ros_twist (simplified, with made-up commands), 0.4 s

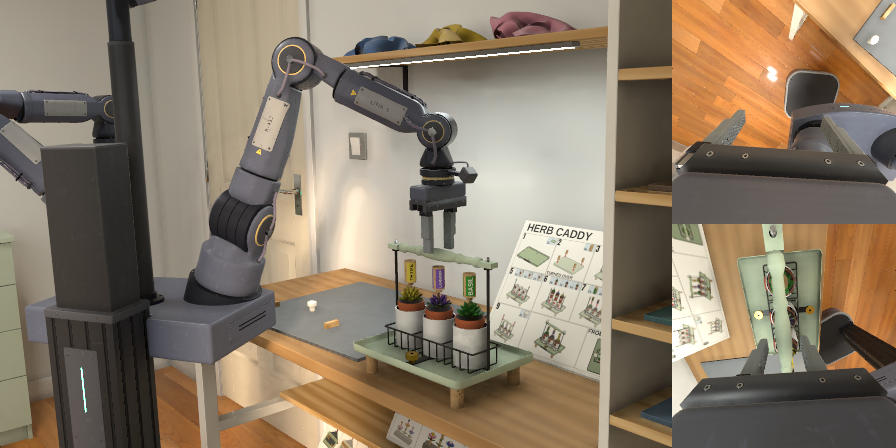R 137 -598 274, 0 0 -100, -87 49 0, 45. L 221 269 338, 0 0 -100, 0 -100 0, 110. Base. Camera -1239 -980 564, 90 39 -17, 39 -92 -4

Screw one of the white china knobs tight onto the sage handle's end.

right_twist: {linear: {x: 0.000, y: 0.000, z: 0.047}, angular: {x: 0.00, y: 0.00, z: 0.00}}
right_gripper: {position: 0.045}
left_twist: {linear: {x: 0.000, y: 0.000, z: 0.000}, angular: {x: 0.00, y: 0.00, z: 0.00}}
left_gripper: {position: 0.110}
cmd_vel: {linear: {x: 0.000, y: 0.000}, angular: {z: 0.000}}
